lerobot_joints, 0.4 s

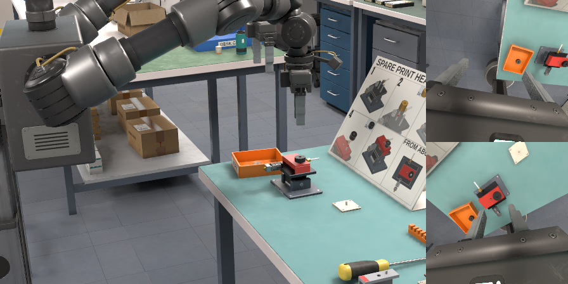R joints 115 0 -120 62 -75 36 165, 623 -91 195, 0 0 -100, -25 -97 0, 45. L joints 125 11 -128 69 -75 42 142, 619 204 260, 0 0 -100, 0 -100 0, 110. Torso joints 746. Camera 97 -1634 712, 19 92 -33, 98 -21 -5
{"right_j1.pos": 115.0, "right_j2.pos": -0.1, "right_j3.pos": -120.4, "right_j4.pos": 62.3, "right_j5.pos": -75.1, "right_j6.pos": 35.7, "right_j7.pos": 164.7, "right_grip.pos": 41, "left_j1.pos": 124.8, "left_j2.pos": 11.2, "left_j3.pos": -128.1, "left_j4.pos": 69.2, "left_j5.pos": -74.7, "left_j6.pos": 42.2, "left_j7.pos": 142.1, "left_grip.pos": 100, "t1.pos": 746.5}

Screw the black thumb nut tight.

{"done": true}
